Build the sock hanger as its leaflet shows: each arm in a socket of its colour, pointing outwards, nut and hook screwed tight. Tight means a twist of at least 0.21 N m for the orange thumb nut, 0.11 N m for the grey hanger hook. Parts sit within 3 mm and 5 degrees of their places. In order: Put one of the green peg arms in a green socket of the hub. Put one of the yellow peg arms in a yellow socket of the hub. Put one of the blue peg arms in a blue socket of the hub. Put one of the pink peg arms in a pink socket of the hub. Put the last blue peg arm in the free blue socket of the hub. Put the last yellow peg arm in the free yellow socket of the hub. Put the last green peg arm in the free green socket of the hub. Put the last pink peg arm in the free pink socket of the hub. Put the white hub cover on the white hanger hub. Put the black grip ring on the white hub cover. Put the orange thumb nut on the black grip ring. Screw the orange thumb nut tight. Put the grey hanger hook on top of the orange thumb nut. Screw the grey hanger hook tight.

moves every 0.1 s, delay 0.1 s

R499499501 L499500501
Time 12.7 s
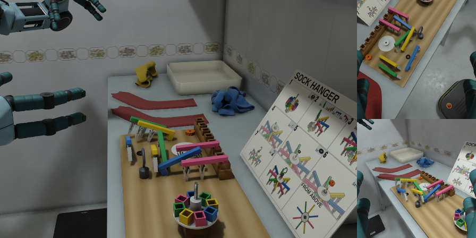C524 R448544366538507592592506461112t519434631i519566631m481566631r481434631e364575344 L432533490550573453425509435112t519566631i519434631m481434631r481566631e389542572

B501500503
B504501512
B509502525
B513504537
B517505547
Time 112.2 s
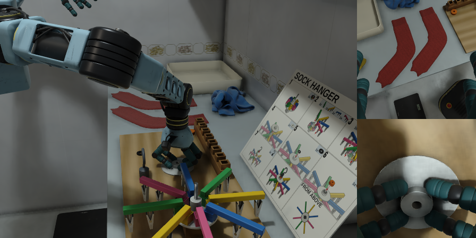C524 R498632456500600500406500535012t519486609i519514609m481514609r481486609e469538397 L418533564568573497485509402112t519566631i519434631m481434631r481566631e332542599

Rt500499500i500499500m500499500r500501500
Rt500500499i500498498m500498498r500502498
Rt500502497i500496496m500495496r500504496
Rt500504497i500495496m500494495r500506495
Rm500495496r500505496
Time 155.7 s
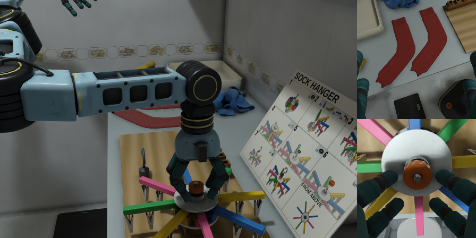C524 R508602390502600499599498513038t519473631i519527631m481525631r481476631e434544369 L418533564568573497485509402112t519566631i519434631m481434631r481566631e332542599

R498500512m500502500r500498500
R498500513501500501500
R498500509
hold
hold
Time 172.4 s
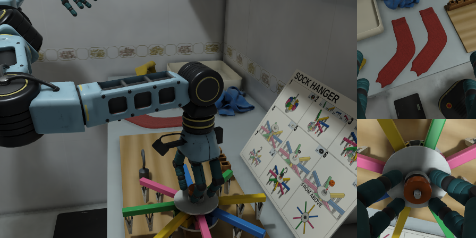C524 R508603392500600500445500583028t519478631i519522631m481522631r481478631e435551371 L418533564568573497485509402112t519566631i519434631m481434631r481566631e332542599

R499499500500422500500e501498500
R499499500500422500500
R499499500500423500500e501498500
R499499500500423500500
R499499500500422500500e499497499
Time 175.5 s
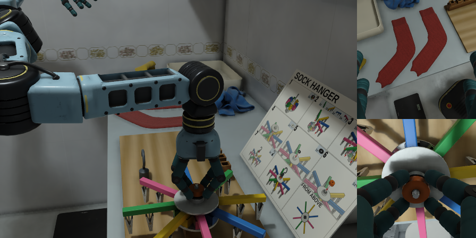C524 R508603392500600500600500505013t519486631i519515631m481516631r481485631e435545370 L418533564568573497485509402112t519566631i519434631m481434631r481566631e332542599

Rt500500499i500496500m500496500r500504500
Ri500495500m500496500
Rt500501500i500499500m500498500r500499500
R498500500500503500500t500507498i500493497m500494497r500506497
R498500500500522500500t500512496i500487494m500488494r500514494e498504500
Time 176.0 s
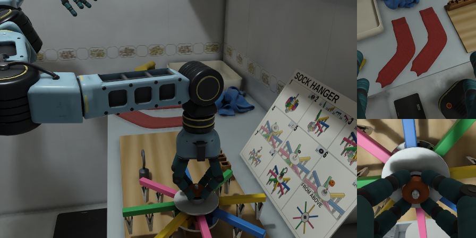C524 R508603392500600500600500505008t519488631i519512631m481512631r481486631e435545370 L418533564568573497485509402112t519566631i519434631m481434631r481566631e332542599

R498500500500545500500t500514494i500481491m500483491r500519491
R498500500500563499500r500516493e498505500
R498500500500573499500m500484493
R498499500500576500500e498504500
R499499500500578500500
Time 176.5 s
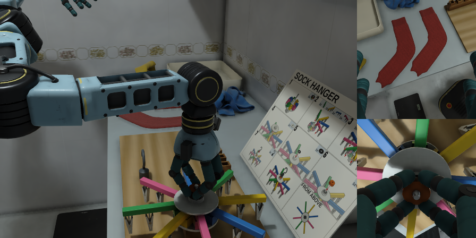C524 R508603392500600500573500432002t519491630i519510630m481509629r481490629e434547370 L418533564568573497485509402112t519566631i519434631m481434631r481566631e332542599

R499499500500578500500e500505501
R499499500500578499500
R499499500500578499500
R499500500500578500500e501503501
R499499500500578500500
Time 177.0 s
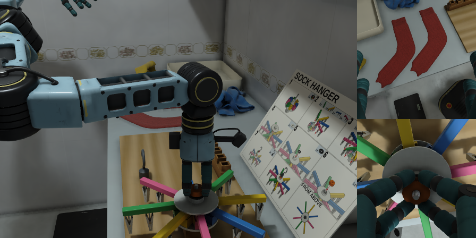C524 R508603392500600500474500403002t519491630i519509630m481509629r481490629e434548370 L418533564568573497485509402112t519566631i519434631m481434631r481566631e332542599

R499499500500578500500e500505501
R499499500500578500500
R499499500500578500500e500505501
R499500500500578500500
R499500500500578500500e500504501
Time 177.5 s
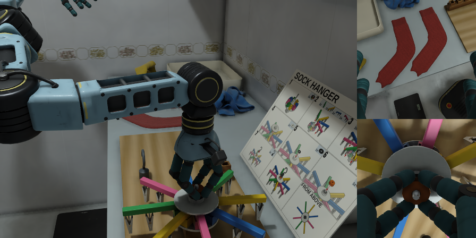C524 R508603392500600500403500477002t519491630i519509630m481509629r481490629e434549370 L418533564568573497485509402112t519566631i519434631m481434631r481566631e332542599

R499500500500578500500
R499499500500578500500e500504501
R499499499500578500500
R499499500500578500500e500505501
R499500500500578500500
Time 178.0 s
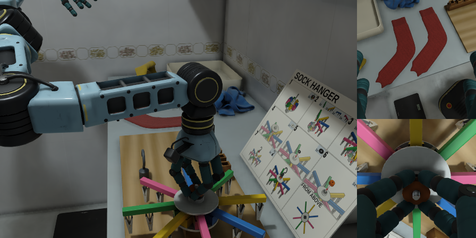C524 R508603392500600500434500576002t519491630i519509630m481509629r481490629e434551371 L418533564568573497485509402112t519566631i519434631m481434631r481566631e332542599

R499500500500578500500e501506502
R498500500500578500500
R499499500500578500500e501506502
R499499499500577500500
R499500499501575500500e500507502
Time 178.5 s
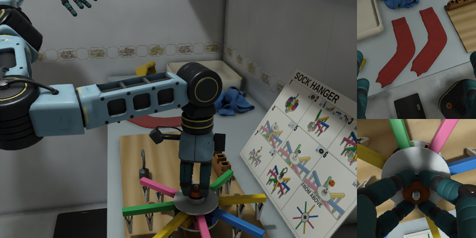C524 R508603392500600500536500593002t519491630i519509630m481509629r481490629e434553371 L418533564568573497485509402112t519566631i519434631m481434631r481566631e332542599

R498500500501556500500
R498499500500533500500
hold
hold
Rt499511495i501484492m501486493r501513494
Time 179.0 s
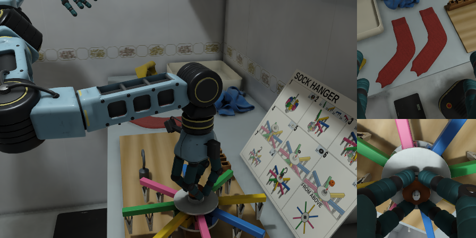C524 R508603392500600500576500565002t519491630i519509630m481509629r481491629e434554372 L418533564568573497485509402112t519566631i519434631m481434631r481566631e332542599

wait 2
Rt499506497i501491496m501492496r501507497
Rt500501500i500499500m500499500r500501500
Rt500498500i500502500m500502500r500498500
Rt500496500i500503500m500503500r500496500
R499500500t500490500i500509500m500509500r500490500
Rt499488501i500511500m500512501r500488501
Ri500511500m500513501r500489501
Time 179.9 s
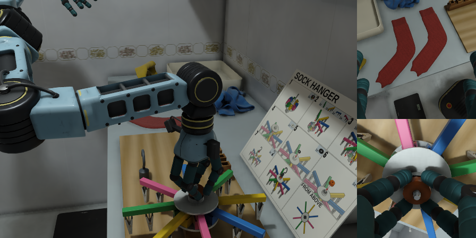C524 R508603392500600500576500565015t520484630i519516630m481515630r481484630e434554372 L418533564568573497485509402112t519566631i519434631m481434631r481566631e332542599

Rt499496501i500506501m500506501r500496501
R499499500500489500500i500501500m500501500
R499499500500467500500
R499499500500445500500e500497499
R499499500500431500500i500499500m500499500
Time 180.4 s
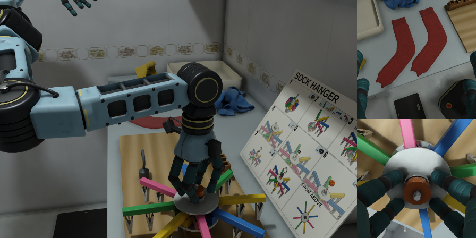C524 R508604392500600500562500578029t518478631i519523631m481523631r481478631e434553371 L418533564568573497485509402112t519566631i519434631m481434631r481566631e332542599

R499499500500425500500e500497499
R499499500500423500500
R499499500500423500500e499497499
R499498500500422500500
R499498500500422500500e501498500
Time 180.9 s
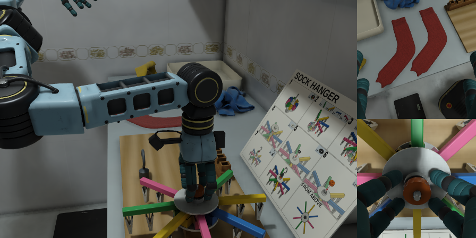C524 R508603392500600500464500593028t518478631i519522631m481522631r481478631e434551371 L418533564568573497485509402112t519566631i519434631m481434631r481566631e332542599

R499499500500422500500
R498499500500422500500e499497499
R498499500500422500500
R499499500500422499500e500496499
R499499500500423499500e501499500
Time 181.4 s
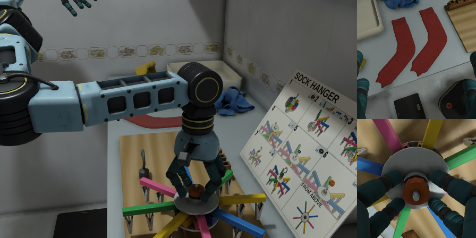C524 R508603392500600500401500512028t518478631i519522631m481522631r481478631e434549370 L418533564568573497485509402112t519566631i519434631m481434631r481566631e332542599

R499499501500423500500
R499499500500422500500e501498500
R499499500500422500500
R499499500500422500500e501498500
R499499500500422499500
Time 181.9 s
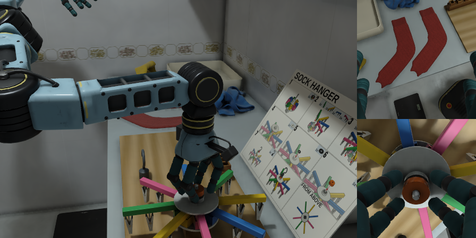C524 R508603392500600500443500418028t518478631i519522631m481522631r481478631e435548370 L418533564568573497485509402112t519566631i519434631m481434631r481566631e332542599

R499499500500422499500e499498499
R498500500500422500500
R499500500500422500500e501498500
R499499500500422500500
R499499500500423500500e500499500
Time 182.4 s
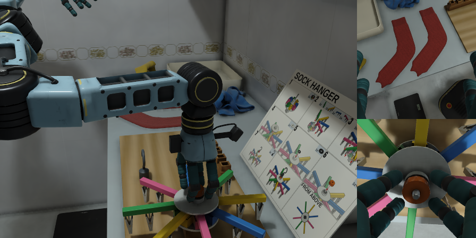C524 R508603392500600500546500411028t518478631i519522631m481522631r481478631e434547370 L418533564568573497485509402112t519566631i519434631m481434631r481566631e332542599

R499499500500423500500
R499499500500422500500e500499500
R499499500500433500500
R498499500500456500500
R498500500500478500500
